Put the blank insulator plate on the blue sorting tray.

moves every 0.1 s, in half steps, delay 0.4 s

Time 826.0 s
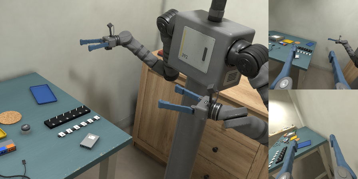C529 R450663650412507453455514588124e579694653 L549642498416507554553496584124e680670475

hold
R498504486504498498500
R495508465509494494500
R493516431515488489500
R490522400520484485500
R490526380526480481500
R491524371528480481500e451490541
R497522370529478479500e434490544
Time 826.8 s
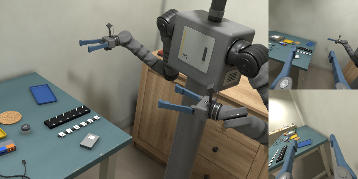C529 R449664644414512451452512587124e578693655 L549642498416507554553496584124e680670475

R501520368529478479500
R505520369529478479500
R509518369529478479500
R514516370529478479500
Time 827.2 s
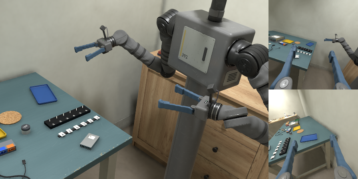C529 R448669622422529445443504582124e571691661 L549642498416507554553496584124e680670475

R517514370529478479460e351464527
R521510370529478479460e333448521
R525508371528478478460e310410532
R529506376528478478500e301380528
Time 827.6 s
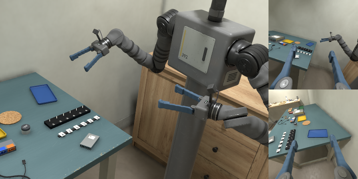C529 R449672599434548442433498574124e552688669 L549642498416507554553496584124e680670475

R532508383528480478460e309376497
R536508388527480480460e332398454
R536506393526480481460e359424419
R539504393524478480460e380442395
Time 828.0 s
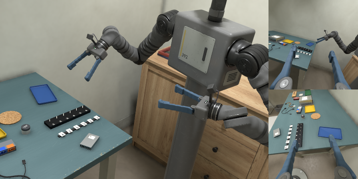C529 R452673578447564444425495566105e530680672 L549642498416507554553496584124e680670475

R546502388525478479464e393450375
R553502381525476479500e400442361
R557504378528476478500e412432354
R560508381528476478500e427424355
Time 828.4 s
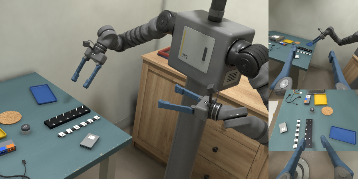C529 R459675557462580453417493555040e493659662 L549642498416507554553496584124e680670475

R562514382527478480500e442424353
R562520385524480480500e460430359
R560532388516486487500e479446375
R554544393e492462394
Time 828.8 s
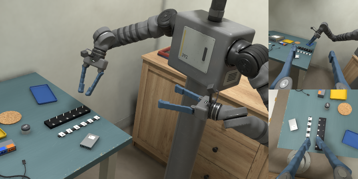C529 R468676536479591463409496542022e477648637 L549642498416507554553496584124e680670475

R545554409e501478420
R532556427e507498441
R520550451e509514463
R512540466e511520478
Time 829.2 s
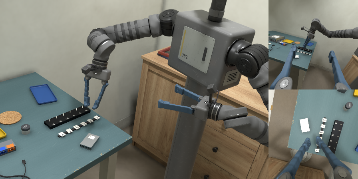C529 R478681516489596474406499534022e472637614 L549642498416507554553496584124e680670475

R504524483
hold
R501502498
hold
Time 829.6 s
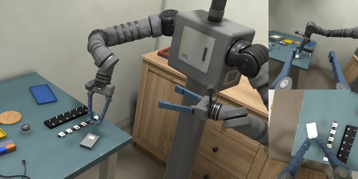C529 R482690506490596474406499534022e473637605 L549642498416507554553496584124e680670475

hold
hold
hold
hold
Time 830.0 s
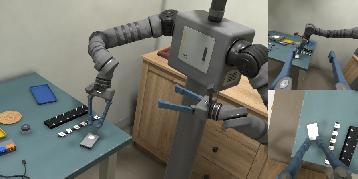C529 R483692505490596473406500534022e474638605 L549642498416507554553496584124e680670475

R496508492503500500500
R492514484505500496500
R489522477508500496500
R489526475511500495500
R489532477512500496500
R491536479512500496500
R493534485511498495500
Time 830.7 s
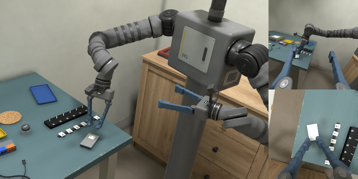C529 R482693504491596475406500534022e474638602 L549642498416507554553496584124e680670475

R496528492508498496500
R500522497
R500518500503500500500
R500516500
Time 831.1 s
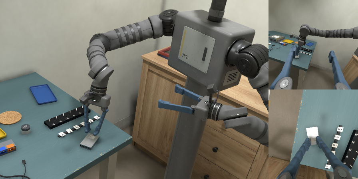C529 R480699500494598482406500533022e476638594 L549642498416507554553496584124e680670475

R500512500
hold
R500506500499500502496
hold
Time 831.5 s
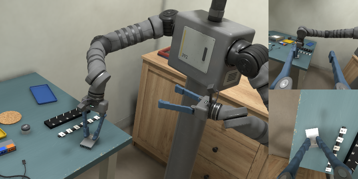C529 R479703499496599485406501533022e477639592 L549642498416507554553496584124e680670475

R500504500500500500496
hold
hold
hold
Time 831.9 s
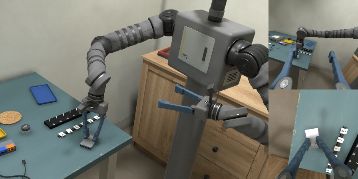C529 R479704499495599485406500533021e477639592 L549642498416507554553496584124e680670475

hold
hold
hold
hold
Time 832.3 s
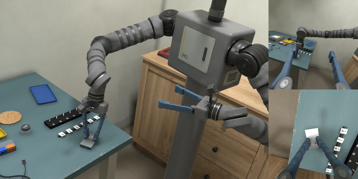C529 R479704499495599485406500533019e477639592 L549642498416507554553496584124e680670475

R502512501
R502516501
R502518501
hold
R502512501
R502504501
R502494501
R502486501
R500484500
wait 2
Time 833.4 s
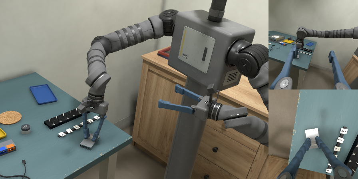C529 R479704499495599485406500533018e477639592 L549642498416507554553496584124e680670475

hold
R500488500
R499476502
R493456510499504502500
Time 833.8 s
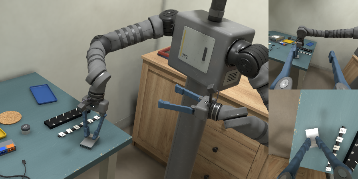C529 R479702499495599485406500533018e477638592 L549642498416507554553496584124e680670475

R484442523496508502500
R465426546495514504500
R450422567495518504500e472468574
R437430585495520504500
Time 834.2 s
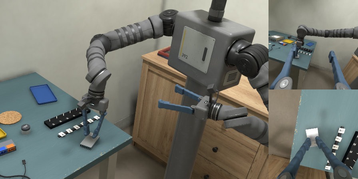C529 R479698500495599485406500533018e476636593 L549642498416507554553496584124e680670475

R430442595495520504500
R425458602495520504500
R423466605495520504500
R422476606495520504500
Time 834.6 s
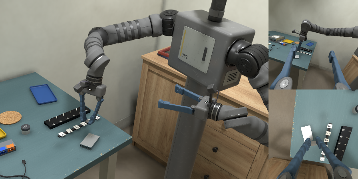C529 R472685510491598482409499542018e471631605 L549642498416507554553496584124e680670475

R419484607495520504500
R419492607495520504500
R419498607495520504500
R417504606497518505500
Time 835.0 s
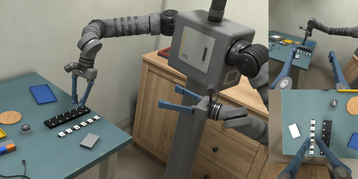C529 R458678528486597479415499553018e469627624 L549642498416507554553496584124e680670475

R417510606495518507500
R417518603494520505500
R415526602494520505500
R415536599494520505500
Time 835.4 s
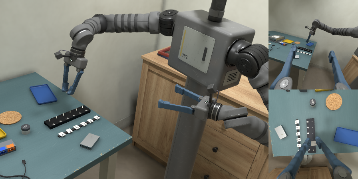C529 R444678547481596478422499563018e471626643 L549642498416507554553496584124e680670475

R414544593494520505500
R417556586494520505500
R418566574494520505500
R429572558495518507500
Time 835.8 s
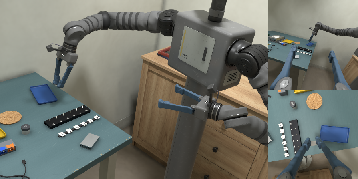C529 R429682565475594477430499572018e476626657 L549642498416507554553496584124e680670475

R443570538497514505500
R463562518498510503500
R478552504
R488540499
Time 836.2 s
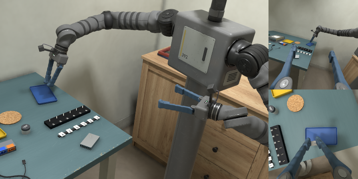C529 R416691577471593477438500579018e479628663 L549642498416507554553496584124e680670475

R494526498
R498518499
R500512497
hold
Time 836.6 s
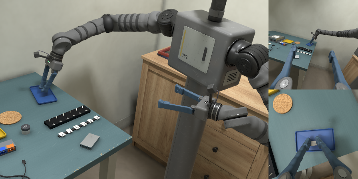C529 R410702581469592477443501582018e480632662 L549642498416507554553496584124e680670475

hold
hold
R500500500500500500515
hold
